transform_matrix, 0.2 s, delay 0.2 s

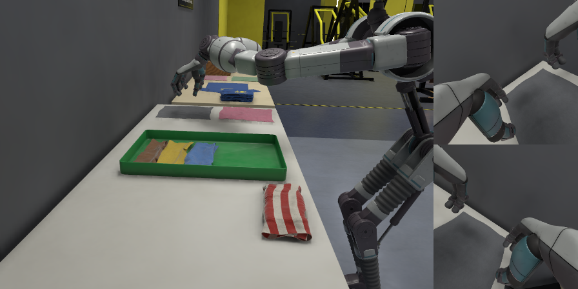R 914 -415 126, 1 0 -100, 100 3 1, 55, tips 21 20 153, 30 95 155, 6 95 154. L 915 -212 127, 0 -1 -100, -100 4 0, 55, tips 21 -20 153, 30 -96 155, 6 -96 154. Base. Camera 637 1586 465, 7 -95 -32, -100 -8 2
right matrix: -0.031 1.000 0.007 0.914 1.000 0.031 0.003 -0.415 0.003 0.007 -1.000 0.126; gripper: 0.055; thumb: 0.021 0.020 0.153; index: 0.030 0.095 0.155; middle: 0.006 0.095 0.154
left matrix: -0.042 -0.999 0.002 0.915 -0.999 0.042 -0.006 -0.212 0.006 -0.003 -1.000 0.127; gripper: 0.055; thumb: 0.021 -0.020 0.153; index: 0.030 -0.096 0.155; middle: 0.006 -0.096 0.154
base: 0.000 0.000 0.000

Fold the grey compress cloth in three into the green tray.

right matrix: -0.043 0.999 -0.004 0.956 0.999 0.043 -0.003 -0.415 -0.003 -0.004 -1.000 0.098; gripper: 0.054; thumb: 0.021 0.021 0.153
left matrix: -0.026 -1.000 -0.002 0.953 -1.000 0.026 -0.005 -0.215 0.005 0.002 -1.000 0.098; gripper: 0.054; thumb: 0.021 -0.021 0.153; index: 0.030 -0.095 0.155; middle: 0.006 -0.095 0.154
